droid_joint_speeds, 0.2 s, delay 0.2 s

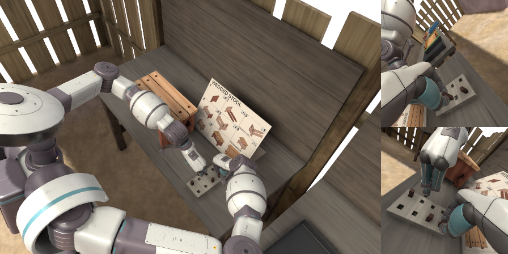R joints 89 51 -98 93 110 -43 -58, 660 -179 58, 2 0 -100, 11 99 0, 0, tips 22 45 153, 25 71 155, 9 56 79. L joints 84 31 -94 110 57 -43 -3, 571 -121 93, 22 -1 -97, -8 100 -2, 0, tips 21 -45 153, 25 -72 155, 9 -56 79. Torso joints 529. Base. Camera 123 -634 1323, 37 48 -79, 79 -62 0

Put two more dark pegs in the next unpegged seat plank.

[0.14, 0.01, 0.06, 0.17, -0.09, -0.11, 0.27, 1.00, 0.000, 0.000, 0.000, 0.000, 0.000, 0.000, 0.000, 0.000, 0.000, 0.21, 0.38, 0.09, 0.19, 0.47, -0.03, -0.35, 1.00, 0.000, 0.000, 0.000, 0.000, 0.000, 0.000, 0.000, 0.000, 0.000, -0.001, 0.000, 0.000, 0.00]
